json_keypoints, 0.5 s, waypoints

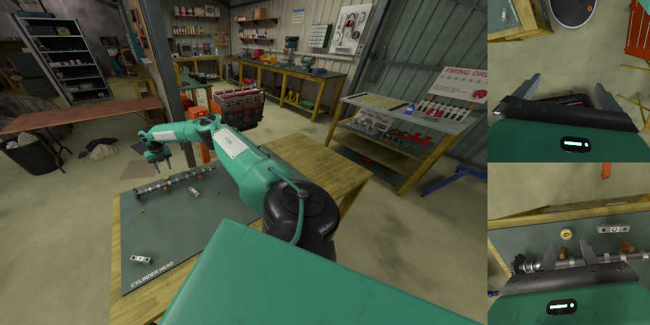R 750 -503 97, 0 0 -100, -51 -86 0, 46. L 378 297 573, -1 0 -100, -57 82 0, 110. Base. Head -66 38. Camera 92 -78 664, 32 -71 -62, -91 -41 0
{"right": {"points": [749.7, -503.0, 216.7, 766.6, -474.6, 96.7, 733.0, -531.2, 96.7]}, "left": {"points": [379.1, 297.3, 693.2, 341.5, 351.0, 573.5, 415.0, 243.8, 572.9]}, "base": [0.0, 0.0, 0.000], "head": [-1.144, 0.668]}

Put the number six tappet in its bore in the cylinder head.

{"right": {"points": [755.4, -498.1, 183.6, 772.2, -469.6, 63.6, 739.1, -526.5, 63.6]}, "left": {"points": [378.4, 296.9, 693.4, 340.7, 350.7, 573.7, 414.3, 243.5, 573.1]}, "base": [-0.2, -0.1, 0.000], "head": [-1.142, 0.668]}
